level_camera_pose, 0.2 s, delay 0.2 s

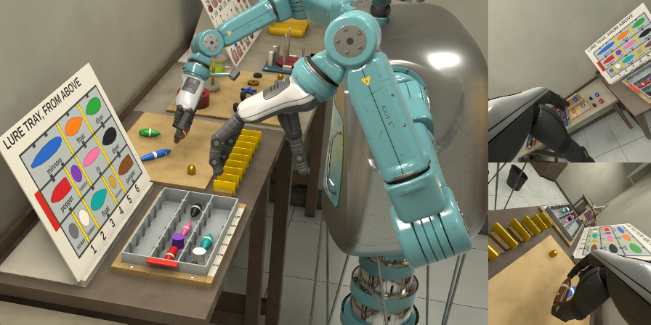R -108 831 1789, -19 98 4, -26 -1 -96, 36, tips 15 11 124, 15 80 125, 7 44 64. L 50 511 1007, 0 100 0, 100 0 -1, 96, tips 15 12 123, 21 -106 124, 4 -106 125. Base. Camera 900, 2 45 89, 100 -5 0
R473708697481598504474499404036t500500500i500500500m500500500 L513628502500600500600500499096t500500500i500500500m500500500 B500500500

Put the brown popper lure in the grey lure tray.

R481708673481598504475499403021t501508500i501493500
